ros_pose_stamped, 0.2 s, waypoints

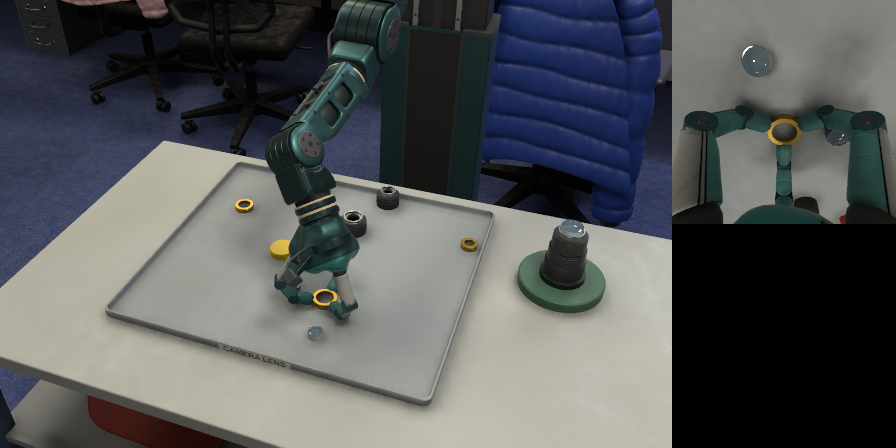R 621 9 0, 0 0 -100, -61 -80 0, 32, tips 0 -24 135, 22 13 135, -21 12 135. Base. Camera 1368 308 755, -75 -28 -60, -34 94 -1
pose: {position: {x: 0.6210, y: 0.0086, z: 0.0003}, orientation: {x: -0.947, y: 0.320, z: -0.001, w: 0.001}}
gripper: {position: 0.0323}
thumb: {thumb_x: 0.0000, thumb_y: -0.0243, thumb_z: 0.1348}
index: {index_x: 0.0220, index_y: 0.0127, index_z: 0.1348}
middle: {middle_x: -0.0205, middle_y: 0.0118, middle_z: 0.1349}
base: {forward: 0.0000, left: 0.0000, turn_left: 0.000}

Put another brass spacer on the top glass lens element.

pose: {position: {x: 0.6202, y: 0.0092, z: 0.0072}, orientation: {x: -0.947, y: 0.320, z: 0.000, w: 0.000}}
gripper: {position: 0.0175}
thumb: {thumb_x: 0.0000, thumb_y: -0.0098, thumb_z: 0.1262}
index: {index_x: 0.0003, index_y: -0.0002, index_z: 0.1191}
middle: {middle_x: 0.0012, middle_y: 0.0000, middle_z: 0.1191}
